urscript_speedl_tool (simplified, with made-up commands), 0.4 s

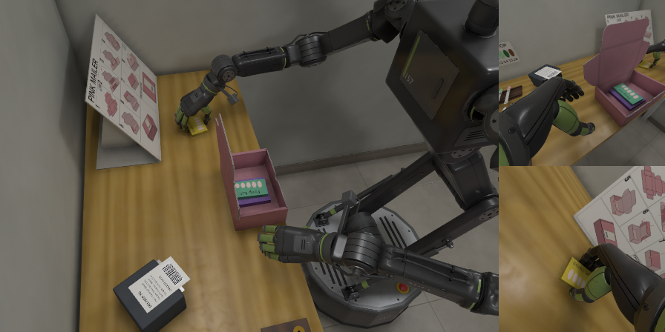R -145 905 923, -6 99 10, -88 -1 -48, 54, tips 15 9 124, 21 78 125, 4 78 125, -12 76 122, -28 90 109. L 107 793 459, -14 82 55, 99 14 3, 64, tips 15 -7 125, 21 -86 125, 4 -87 125, -12 -87 122, -27 -89 109. Base. Camera 1680, 3 77 64, 100 -4 0

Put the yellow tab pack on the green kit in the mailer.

right: speedl(in_tool([0.000, 0.000, 0.000, 0.00, 0.00, 0.00]), a=5)
right: rq_move(162)
right: set_thumb([0.001, 0.037, -0.002])
right: set_index([0.000, -0.014, -0.002])
right: set_middle([0.000, -0.008, -0.003])
right: set_ring([0.000, -0.007, -0.002])
right: set_little([0.000, 0.000, 0.000])
left: speedl(in_tool([0.000, 0.000, 0.000, 0.00, 0.00, 0.00]), a=5)
left: rq_move(83)
left: set_thumb([0.000, 0.000, 0.000])
left: set_index([0.000, 0.000, 0.000])
left: set_middle([0.000, 0.000, 0.000])
left: set_ring([0.000, 0.000, 0.000])
left: set_little([0.000, 0.000, 0.000])
set_base([0.000, 0.000, 0.000])
